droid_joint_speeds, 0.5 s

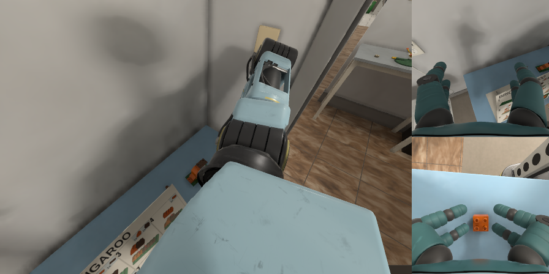R joints -6 102 -70 114 85 -36 -64, 68 -456 37, -39 8 -92, 21 98 0, 37, tips 19 -27 111, 19 27 111, -19 27 112, -19 -27 111. L joints 12 37 25 141 -104 97 -93, 423 237 438, 63 -52 -58, -63 -78 1, 112, tips 19 66 131, 19 -66 131, -19 -66 131, -19 66 131. Torso joints 757. Base. Head -67 50. Camera 82 -72 713, 25 -59 -76, -92 -39 0

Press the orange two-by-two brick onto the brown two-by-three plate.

[-0.01, -0.12, 0.01, -0.11, -0.05, -0.01, 0.01, 0.67, 0.000, 0.000, 0.000, 0.000, 0.000, 0.000, 0.000, 0.000, 0.000, 0.000, 0.000, 0.000, 0.00, 0.00, 0.00, 0.00, 0.00, 0.00, 0.00, 0.00, 0.000, 0.000, 0.000, 0.000, 0.000, 0.000, 0.000, 0.000, 0.000, 0.000, 0.000, 0.000, 0.000, 0.000, 0.000, 0.000, 0.00, 0.00]
